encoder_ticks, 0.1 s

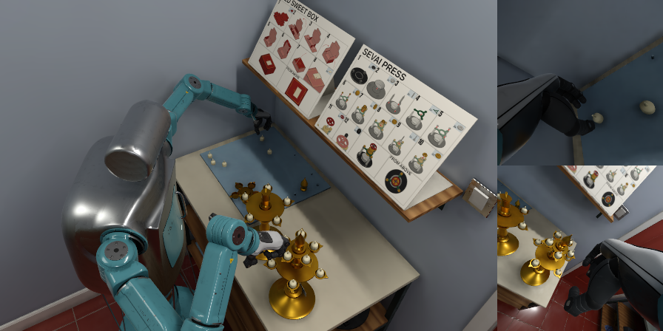R joints 89 52 -43 123 83 -99 38, 428 -203 418, 0 0 -100, 90 44 0, 31, tips 16 15 107, 16 78 107, 6 43 74. L joints 90 83 -123 65 74 -23 50, 402 721 73, 0 0 -100, -70 -72 0, 37, tips 15 -21 125, 24 -73 125, 6 -73 126. Torso joints 326. Base. Camera 416 -789 1347, -4 71 -71, 100 5 -1
3059,2641,1560,3448,2995,917,2485,31,16,15,107,16,78,107,6,43,74,3071,2992,646,2783,2893,1783,2614,37,15,-21,125,24,-73,125,6,-73,126,326,0,0,2048

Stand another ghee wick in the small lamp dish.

3059,2641,1560,3447,2995,917,2485,30,16,15,107,16,78,107,6,43,74,3058,2981,643,2772,2899,1795,2620,37,15,-20,125,24,-73,126,6,-73,126,326,0,0,2048
